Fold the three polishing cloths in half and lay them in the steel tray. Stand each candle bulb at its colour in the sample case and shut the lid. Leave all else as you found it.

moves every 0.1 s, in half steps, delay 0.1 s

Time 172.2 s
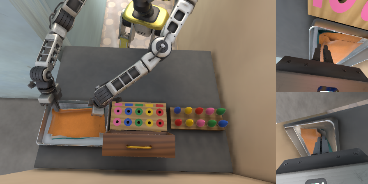C568 R405688303499589455502545589002e416636400 L452686305461592500497499400024e528625351

L500504487504500512500
L502506488503500510500
L500510496
L498514499
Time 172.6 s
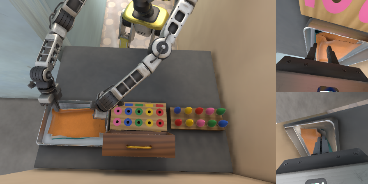C568 R405688303499589455502545589002e416636400 L452687302453588503497502400034e528626351

L500516500
L500514500
L500512500
L498508499
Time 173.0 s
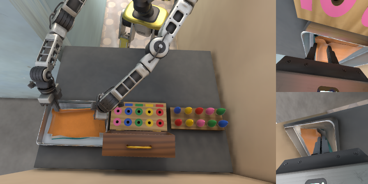C568 R405688303499589455502545589002e416636400 L452690302453588503497502400034e525626353

hold
L500500500
hold
hold
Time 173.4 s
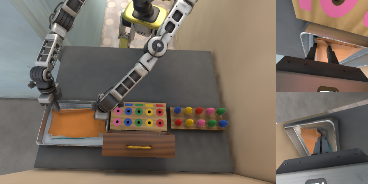C568 R405688303499589455502545589002e416636400 L452691302453588503497502400034e524626354

hold
hold
L500502500
L500504500502500501494
L499504502
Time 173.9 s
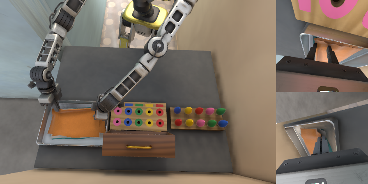C568 R405688303499589455502545589002e416636400 L452691302453588503497502400034e524626354

L500502504500500500495
L500502506500500500500
L502502507502500501493
L501502509
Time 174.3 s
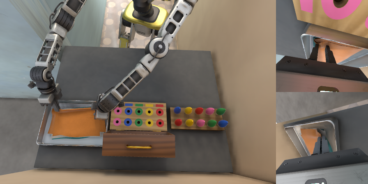C568 R405688303499589455502545589002e416636400 L452692303453588504497503400015e525627353

L502502507502500501495
L500502506
L499502508501500498496
L501502509
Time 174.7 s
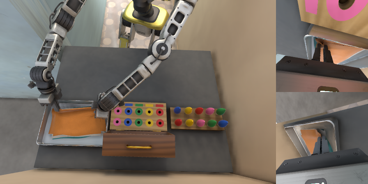C568 R405688303499589455502545589002e416636400 L452692305452588504497504400004e528628352

L502502507500500500495
L500502504
hold
L499500502
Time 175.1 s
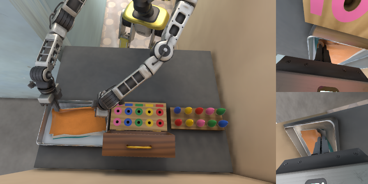C568 R405688303499589455502545589002e416636400 L452692306452588504497503400002e531629351

hold
hold
R500494500 L499492497494500500500
R499488497 L500482494487500500500
R500480496496500500500 L500470487480500501500
